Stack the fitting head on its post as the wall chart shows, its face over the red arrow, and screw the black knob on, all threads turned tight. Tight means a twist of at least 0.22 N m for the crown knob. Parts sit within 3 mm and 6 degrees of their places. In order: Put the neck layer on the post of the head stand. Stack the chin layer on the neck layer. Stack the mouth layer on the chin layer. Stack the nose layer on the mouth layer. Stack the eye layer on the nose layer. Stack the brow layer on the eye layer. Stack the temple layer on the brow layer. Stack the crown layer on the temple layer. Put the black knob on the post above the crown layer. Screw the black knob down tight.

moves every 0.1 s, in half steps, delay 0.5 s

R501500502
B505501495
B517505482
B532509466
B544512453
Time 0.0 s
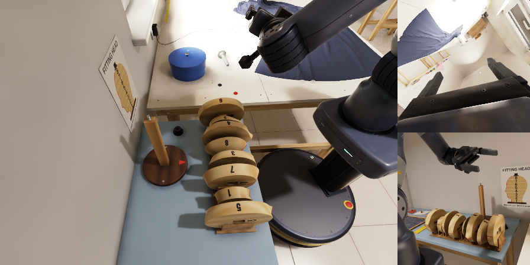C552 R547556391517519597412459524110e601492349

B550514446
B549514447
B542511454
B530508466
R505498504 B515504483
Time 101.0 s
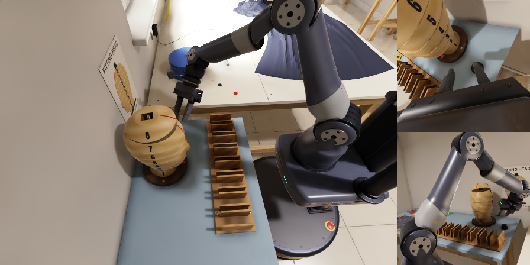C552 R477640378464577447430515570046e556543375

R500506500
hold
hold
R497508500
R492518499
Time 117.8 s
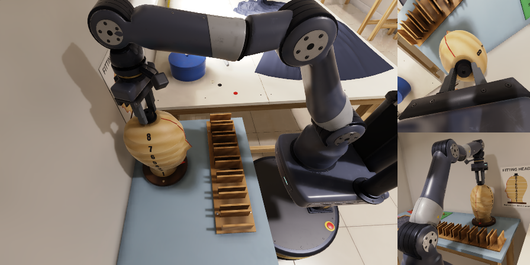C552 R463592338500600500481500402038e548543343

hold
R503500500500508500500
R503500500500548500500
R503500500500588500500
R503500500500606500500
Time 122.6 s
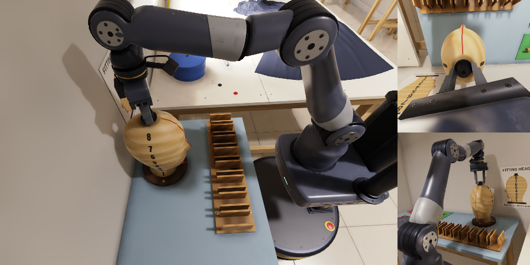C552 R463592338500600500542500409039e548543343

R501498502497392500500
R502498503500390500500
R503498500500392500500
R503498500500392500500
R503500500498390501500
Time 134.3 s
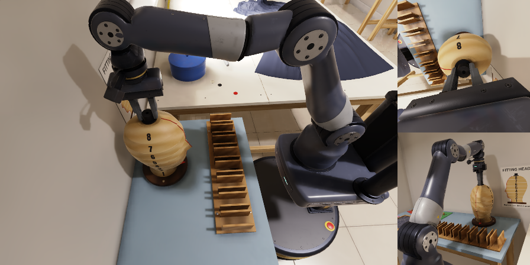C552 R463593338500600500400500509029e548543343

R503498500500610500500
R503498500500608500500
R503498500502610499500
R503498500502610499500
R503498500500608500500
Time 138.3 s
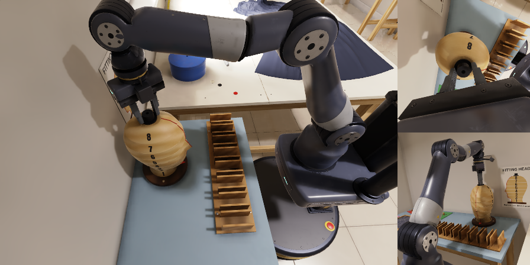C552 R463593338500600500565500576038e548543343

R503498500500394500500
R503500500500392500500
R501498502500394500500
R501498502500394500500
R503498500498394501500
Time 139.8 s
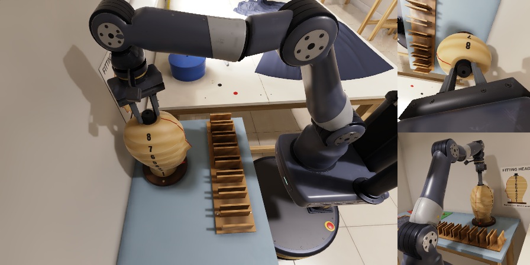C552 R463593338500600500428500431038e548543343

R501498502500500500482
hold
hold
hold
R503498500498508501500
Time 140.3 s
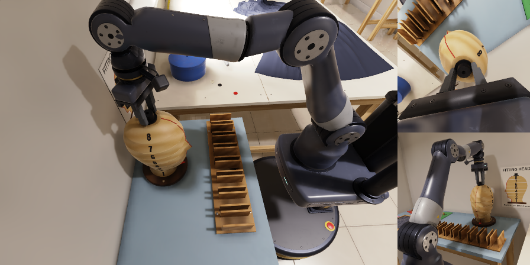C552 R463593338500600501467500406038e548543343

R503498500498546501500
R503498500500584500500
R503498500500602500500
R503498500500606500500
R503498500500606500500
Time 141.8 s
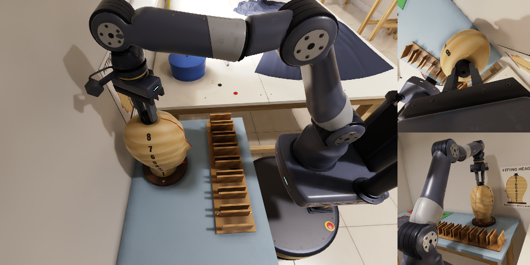C552 R463593338499600500425500566029e548543343

R503498500502606499500
R503498500502606499500
R503498500502608499500
R503498500502608499500
R503498500502606499500
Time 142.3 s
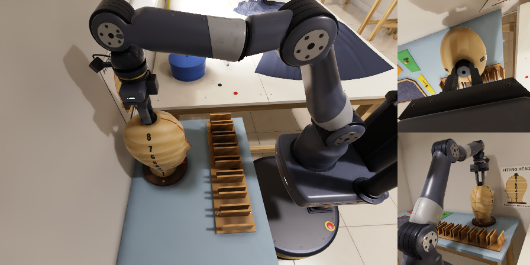C552 R463593338500600500517500599029e548543343

R503498500502606499500
R503498500502606499500
R503498500502608499500
R503498500502600499500
R503498500502564499500
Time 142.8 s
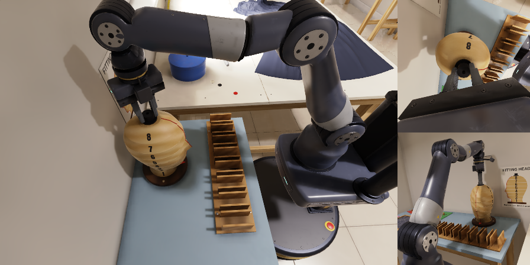C552 R463593338499600499593501537028e548543343

R504498502500524500500
R504498502500506500500
hold
R504498502500506500500
R504498502500530500500
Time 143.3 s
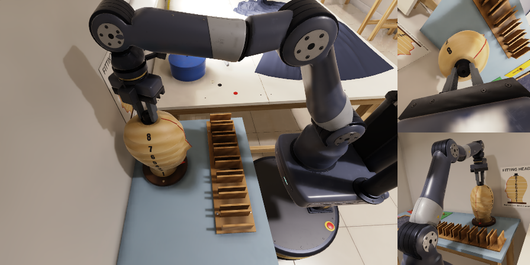C552 R463593338500600500589500455030e548543343

R504498502500556500500
R503498500500564500500
R503498500500562500500
R503498500500540500500
hold
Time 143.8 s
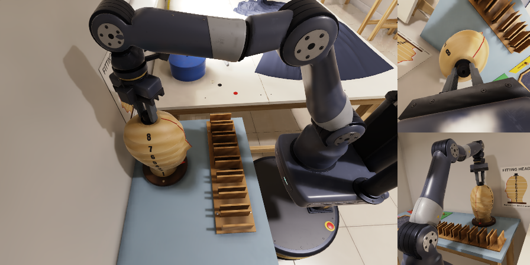C552 R463593338499600500584501445030e548543343

hold
R503498500499502498510
R503498500499502498509
hold
R501500502
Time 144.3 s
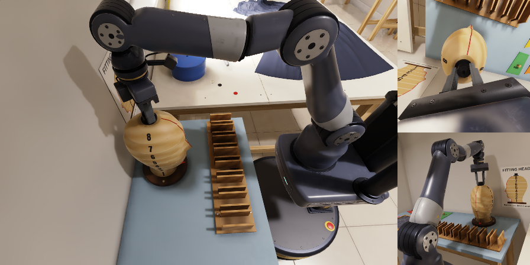C552 R463593338499600500555501417029e548543343

R501500502500494500500
R501498502500464500500
R503498500500430500500
R503498500498416501500
R503498500498414501500
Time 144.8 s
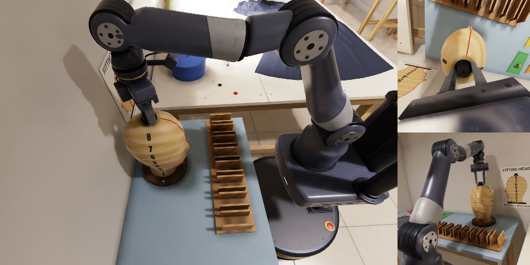C552 R463593338500600500554500416038e548543343

R501498502500414500500
R501498502500420500500
R503498500500450500500
R503498500
hold
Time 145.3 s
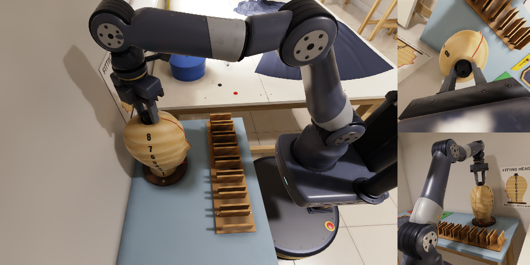C552 R463593338500600500592500462038e548543343

R501500502498500501482
hold
hold
hold
R503498500500506500500
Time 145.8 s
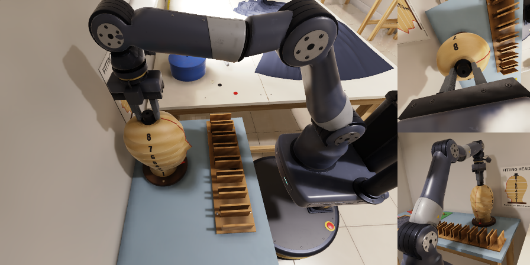C552 R463593338500600500600500499038e548543343

R503498500500528500500
R503498500500552500500
R502498503502566499500
R503498505502564499500
R504498502500540500500
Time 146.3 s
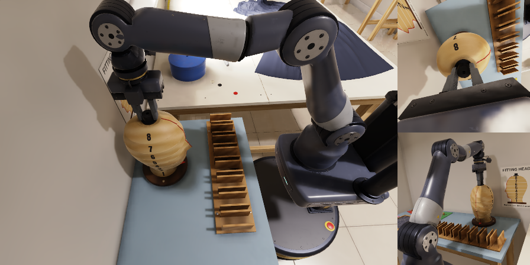C552 R463593338500600500600500498029e548543343

hold
hold
R502498499500530500500
R502498499500558500500
R503498500500566500500
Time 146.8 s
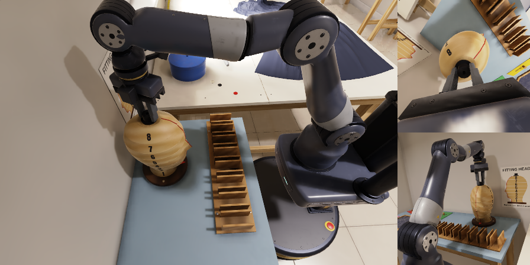C552 R463593338499600500588501453029e548543343

R504498502500562500500
R504498502500538500500
hold
R503498500499504498500
hold
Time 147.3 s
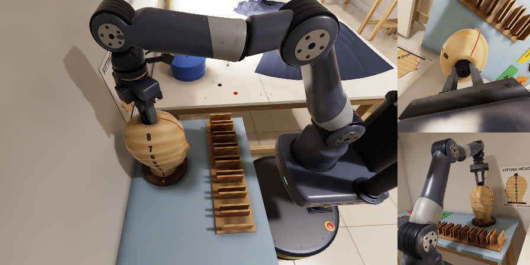C552 R463593338499600500567501426029e548543343

hold
R503498500500502500524
hold
hold
hold
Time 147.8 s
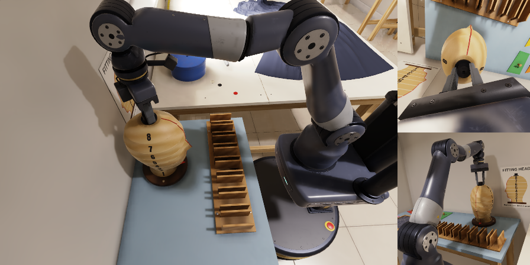C552 R463593338499600500554500416029e548543343

hold
hold
R501500502500498500500
R501504502500484500500
R503508500500466500500
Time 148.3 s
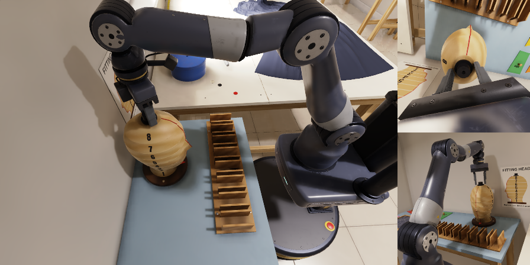C552 R463593338500600500554500416053e548543343

R503504500500440500500
R501500502498424501500
R501498502498448501500
R503498500500482500500
hold
R501500502500500500477
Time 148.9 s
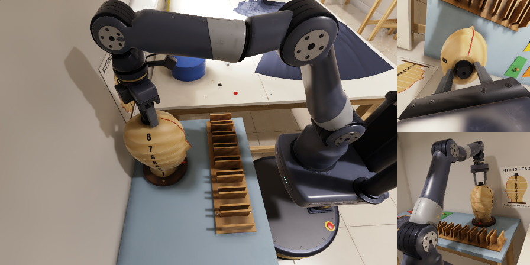C552 R463594338500600500569500427053e548543343

hold
hold
R503498500
R503498500500508500500
R503498500500546500500
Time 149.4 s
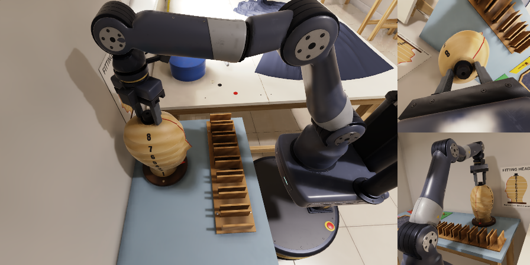C552 R463594338500600500588500452053e548543343

R503498500500586500500
R503498500500602500500
R504498502500596500500
R503498500500560500500
R503498500500522500500
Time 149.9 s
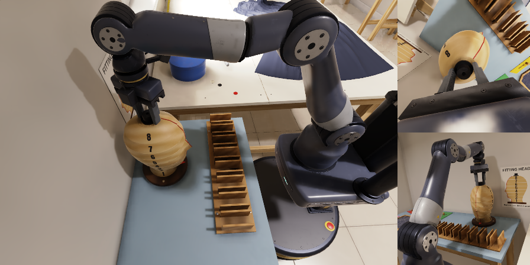C552 R463595338500600500585500447044e548543343

hold
hold
R503498500500502500510
R503498500500502500507
hold
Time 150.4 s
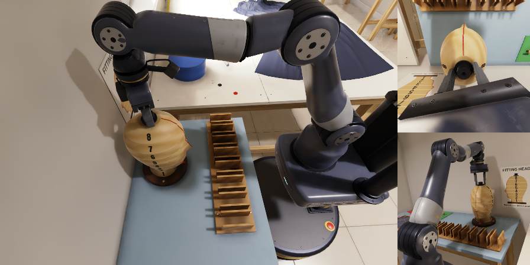C552 R463595338499600500530500405044e548543343

hold
R501494502
R501476502
R506456501
R518444502499500508500
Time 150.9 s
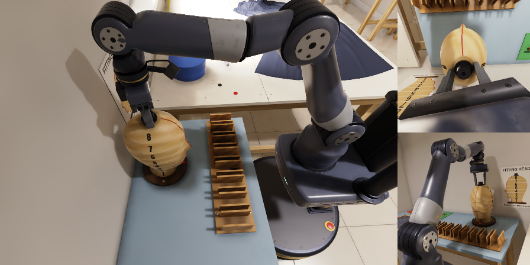C552 R463595338499600500529500404050e548543343

R531444502498500518500
R547456504498500526500
R554474504498500528500
R554482504498500528500
R547486504498502526500
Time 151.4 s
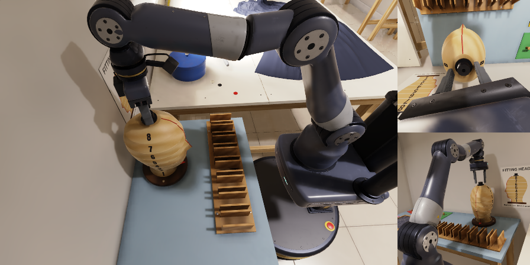C552 R464588338499600500528501404050e551541343

R537488503499502520500
R526492502500500514500
R513496501
hold
hold
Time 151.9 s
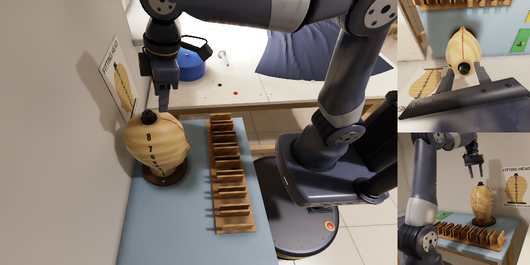C552 R476579339474597499527506404050e579527345

R501498502
hold
hold
R502500503
hold
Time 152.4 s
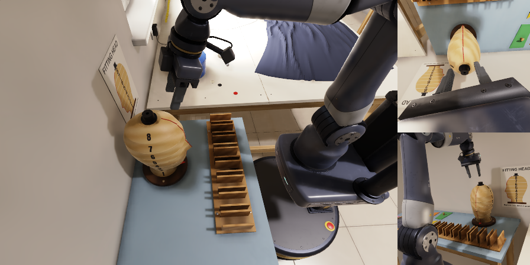C552 R481578339466594499526508404050e586525345

hold
hold
hold
hold
hold
hold
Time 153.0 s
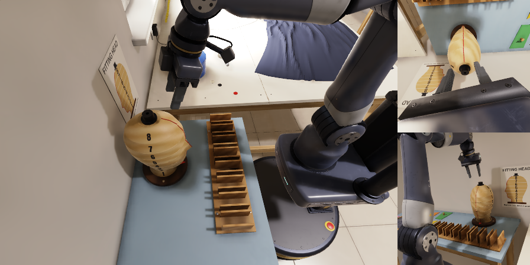C552 R481578339466594499526508404050e586525345

hold
hold
hold
hold
hold
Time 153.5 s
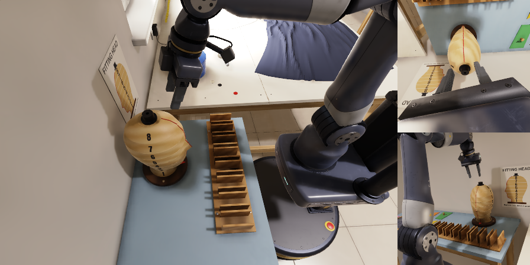C552 R481578339466594499526508404050e586525345

hold
hold
hold
hold
hold
